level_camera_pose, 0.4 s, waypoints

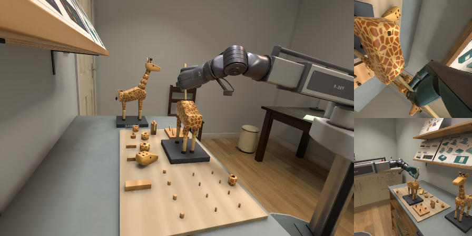R 42 87 721, -15 39 91, -95 21 -25, 5, tips 14 36 123, 21 57 121, 4 55 122, -12 51 119, -28 52 107. Camera 354, 3 28 96, 100 -10 0
R511522430485539591405521475005t500500500i500500500m500500500r500500500l500500500

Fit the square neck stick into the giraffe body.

R511524430484536592406522475000t502509497i500495499m500499500r500499499l500501500
